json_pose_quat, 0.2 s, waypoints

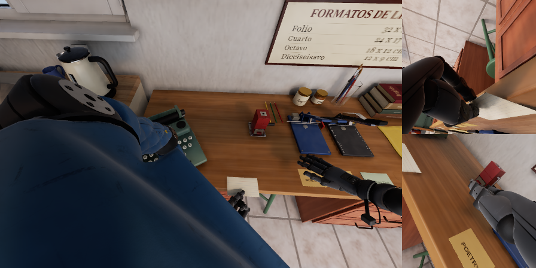R 562 -64 855, 4 19 -98, 18 96 19, 28, tips 58 103 74, 33 142 97, 6 153 102, -22 144 97. L 335 98 799, 99 16 -1, -8 51 86, 0, tips 17 -37 124, 24 -51 125, 6 -44 75, -13 -40 67. Camera 78 56 1476, 40 45 -80, 75 -66 0
{"right": {"position": [0.562, -0.064, 0.855], "rotation": [0.009, 0.094, 0.991, 0.096], "gripper": 0.028, "thumb": [0.058, 0.103, 0.074], "index": [0.033, 0.142, 0.097], "middle": [0.006, 0.153, 0.102], "ring": [-0.022, 0.144, 0.097]}, "left": {"position": [0.335, 0.098, 0.799], "rotation": [0.584, 0.300, 0.642, 0.396], "gripper": 0.000, "thumb": [0.017, -0.037, 0.124], "index": [0.024, -0.051, 0.125], "middle": [0.006, -0.044, 0.075], "ring": [-0.013, -0.040, 0.067]}}

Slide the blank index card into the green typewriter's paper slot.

{"right": {"rotation": [0.010, 0.094, 0.991, 0.096], "thumb": [0.057, 0.103, 0.074]}, "left": {"position": [0.335, 0.098, 0.805], "thumb": [0.017, -0.040, 0.123], "index": [0.024, -0.048, 0.125]}}
